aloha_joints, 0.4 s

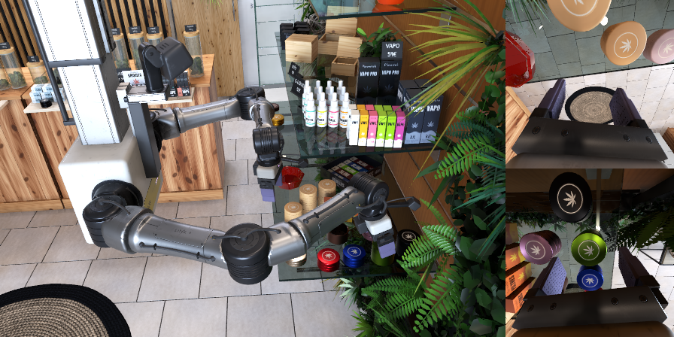R joints 92 28 -85 62 83 -82 23, 717 -225 75, 26 6 -96, 18 -98 -1, 87. L joints 93 20 -84 108 92 -94 70, 452 8 80, 6 -3 -100, -31 -95 1, 73. Torso joints 321. Camera 430 -1047 869, -3 83 -56, 100 -1 -6
[1.629, 0.355, -1.469, 1.891, 1.601, -1.639, 1.222, 0.78, 1.600, 0.495, -1.475, 1.074, 1.444, -1.427, 0.402, 0.92, 0.321]

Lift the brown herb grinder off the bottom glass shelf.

[1.642, 0.219, -1.490, 1.738, 1.528, -1.590, 0.922, 0.78, 1.583, 0.710, -1.407, 1.424, 1.516, -1.393, 0.700, 1.00, 0.320]
